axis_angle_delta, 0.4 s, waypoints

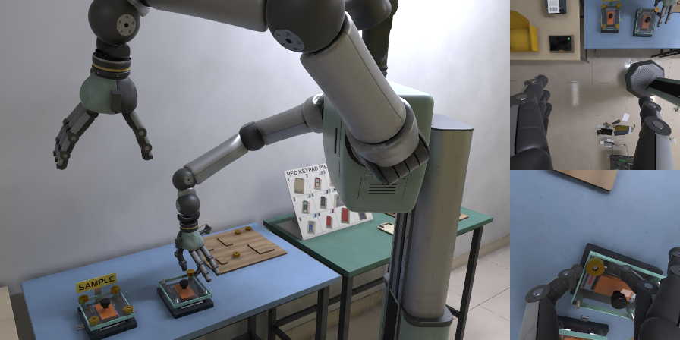R 527 -287 844, 0 -1 -100, -81 58 0, 35, tips 0 -27 144, 23 100 131, 0 26 146, -23 99 132. L 591 258 1387, 20 -17 -97, -87 -49 -9, 126, tips 0 76 145, 23 -74 147, 0 -74 147, -23 -74 147. Base. Camera 337 1012 1588, -2 -96 -29, -100 1 1

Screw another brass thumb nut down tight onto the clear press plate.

right position: -0.1 -0.1 0.2; gripper: 3.5; thumb: 0.0 0.0 0.0; index: 0.0 0.2 -0.2; middle: 0.0 0.1 0.0; ring: 0.0 0.3 -0.2
left position: 0.0 0.0 0.0; rotation: 0.72 0.69 0.06 0.1
base: 0.0 0.0 0.0
